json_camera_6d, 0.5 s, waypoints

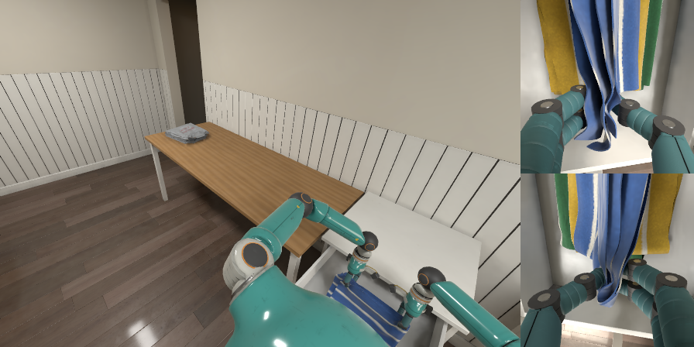R 515 547 794, -15 90 42, 62 -24 74, 0, tips 0 -8 143, 12 10 145, -12 10 146. L 370 463 915, -14 89 42, -74 19 -64, 0, tips 0 8 145, 12 -8 146, -12 -9 145. Base. Camera 1666, 5 -85 -52
{"right": {"position": [0.515, 0.547, 0.794], "rotation": [-0.768, -0.373, 0.521, 0.623, -0.244, 0.743], "gripper": 0.000, "thumb": [0.000, -0.008, 0.143], "index": [0.012, 0.010, 0.145], "middle": [-0.012, 0.010, 0.146]}, "left": {"position": [0.370, 0.463, 0.915], "rotation": [0.653, 0.406, -0.639, -0.744, 0.186, -0.642], "gripper": 0.000, "thumb": [0.000, 0.008, 0.145], "index": [0.012, -0.008, 0.146], "middle": [-0.012, -0.009, 0.145]}, "base": [0.000, 0.000, 0.000]}

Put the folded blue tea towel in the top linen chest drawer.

{"right": {"position": [0.521, 0.553, 0.805], "rotation": [-0.767, -0.374, 0.521, 0.621, -0.230, 0.749], "gripper": 0.000, "thumb": [0.000, 0.002, 0.138], "index": [0.012, 0.001, 0.142], "middle": [-0.012, 0.000, 0.142]}, "left": {"position": [0.376, 0.469, 0.925], "rotation": [0.654, 0.404, -0.640, -0.741, 0.169, -0.650], "gripper": 0.000, "thumb": [0.000, -0.005, 0.138], "index": [0.012, 0.003, 0.142], "middle": [-0.012, -0.002, 0.142]}, "base": [0.000, 0.000, 0.000]}
